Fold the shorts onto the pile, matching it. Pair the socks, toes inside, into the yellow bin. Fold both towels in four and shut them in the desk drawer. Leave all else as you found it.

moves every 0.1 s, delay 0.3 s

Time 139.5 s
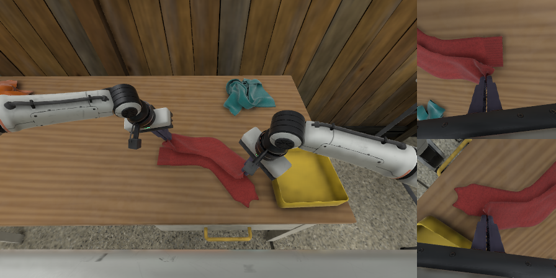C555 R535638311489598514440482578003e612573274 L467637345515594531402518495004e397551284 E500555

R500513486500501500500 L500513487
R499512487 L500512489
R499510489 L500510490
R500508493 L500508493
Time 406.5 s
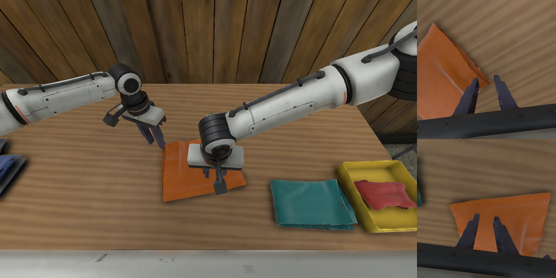C555 R508634306502599514400501505034e573533302 L458635338506600498408506538037e402555287 E500555

R473502490499491498500 L500500502498484501500
R472502492500492498500 L501500501499485501500
R470503495500494499500 L502501499499487500500
R467504497500497500503 L504503497499489500503
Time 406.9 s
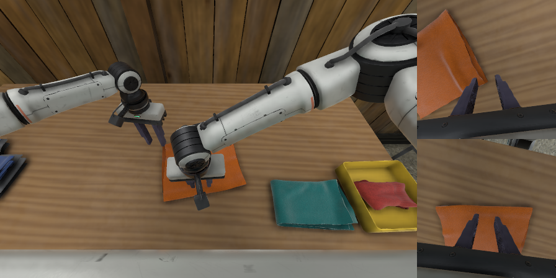C555 R497635300503599514400505492037e561535303 L458636339506600497401507514042e402556287 E500555

R465507498500499500500 L508506496499491500500
R466508499 L510508495499492500500
R472507499 L509507496500494500500
R480505500e488514494 L507505497500496500500
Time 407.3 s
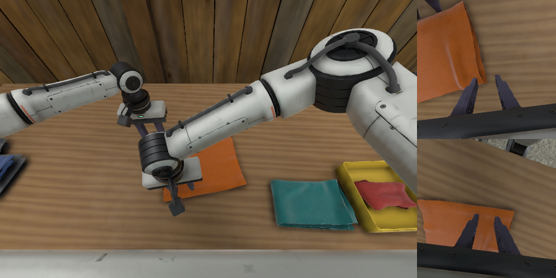C555 R485636297505599514402507483037e548539301 L458636339506600497400506495042e403557287 E500555

R490503500e496512497 L504502498
L501500499500499500500
R500500501 L500500500
hold
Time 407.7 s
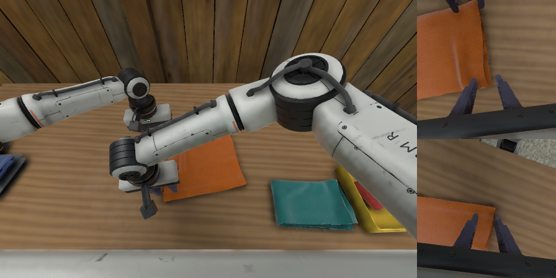C555 R471639296505599514402507483040e537545297 L463639337506600497402506484045e405559288 E500555

hold
R500500500
hold
hold
R499502501 L500502501
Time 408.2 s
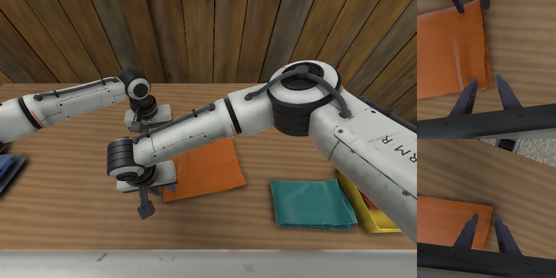C555 R470639297504599514402507483040e537546297 L463639336506600497402506483045e405559288 E500555

R498503501 L500504501
Re505515499
R499501500e509530497
Re510533495
Re508531493
Re507531491
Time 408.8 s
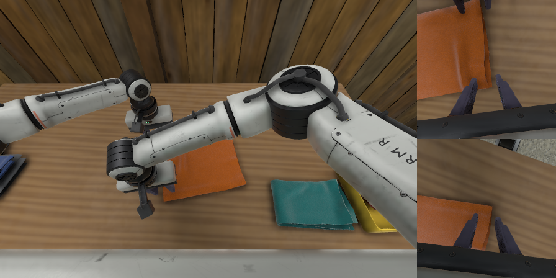C555 R470640297504599514402507483040e537549296 L463640337506600497402506483045e406559288 E500555

Re505531489
R500502501e502525490 L500502501
R498506502e499514493 L501505502e503499502
R497508502500500500497 L501509502
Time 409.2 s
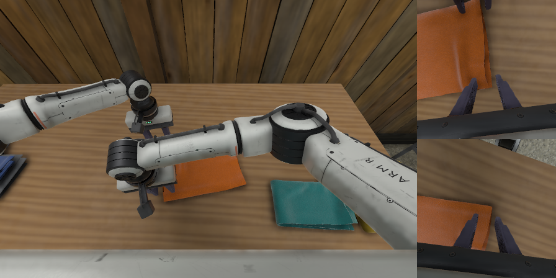C555 R470641297504599514402507483040e541564293 L463641337506600497402506483045e406559288 E500555

R497509501 L500510501
R498509501 L500510501
R499510501 L501510500
R499509500 L501509500
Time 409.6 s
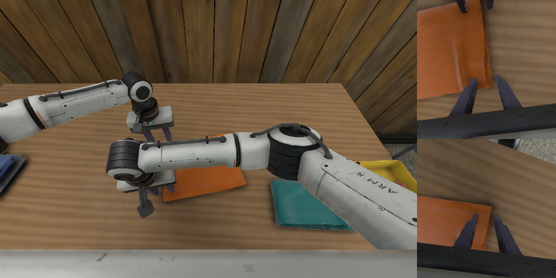C555 R469643297504599513402507483040e541571290 L463643337506600496402506483045e406559288 E500555

R499507500 L500507500
R500504500 L499504500
hold
hold
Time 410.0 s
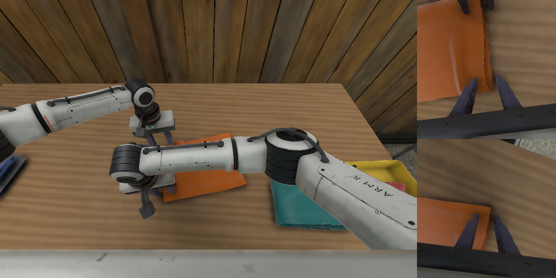C555 R469647298504599513402507483037e540572289 L463647337506600496402506483045e408562288 E500555

hold
hold
R500501500
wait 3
R500502500 L500503501501500501500
R500503500
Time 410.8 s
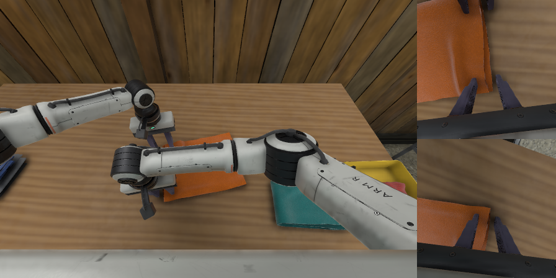C555 R469648298504599514402507483037e540573289 L463648338507600497402506483045e408562288 E500555

L500503500
R500503500
hold
R500503500500500501500
R500504500
